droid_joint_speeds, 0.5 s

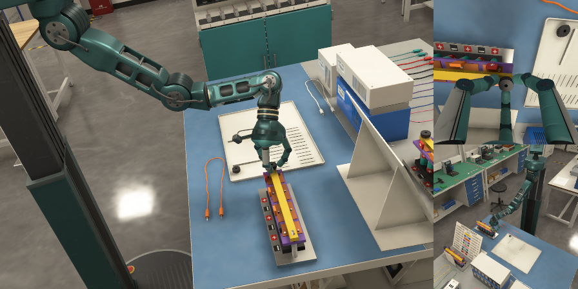R joints 22 41 54 -39 -104 -81, 517 -244 122, 0 0 -100, 61 79 1, 28, tips 0 -22 152, 20 12 152, -19 11 152. Torso joints 784. Base. Camera 202 -1139 880, 15 81 -57, 94 -29 -18

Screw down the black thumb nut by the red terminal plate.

[0.07, -0.42, 0.78, 0.39, 0.83, -1.70, 0.80, 0.000, 0.004, 0.000, -0.004, -0.003, 0.000, 0.003, -0.002, 0.000, 0.000, 0.000, 0.000, 0.000]
